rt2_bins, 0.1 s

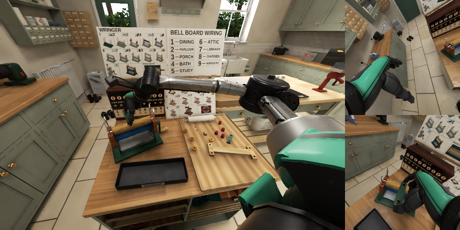R 526 -74 274, 2 35 -94, 100 -1 2, 51, tips 14 1 124, 15 90 126, 6 45 63, -10 42 56, -22 42 51. L 420 337 506, 0 0 -100, -100 0 0, 96, tips 15 12 123, 21 -106 124, 4 -106 125, -13 -107 122, -28 -104 102. Base. Head -29 35. Camera 90 -44 573, 70 -40 -59, -49 -87 1

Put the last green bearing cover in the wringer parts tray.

0 116 113 128 128 128 127 160 128 128 128 128 128 128 128 128 128 128 128 128 128 128 128 128 128 128 128 128 128 0 128 128 128 128 128 128 128 128 128 128 128 128 128 128 128 128 128 128 128 128
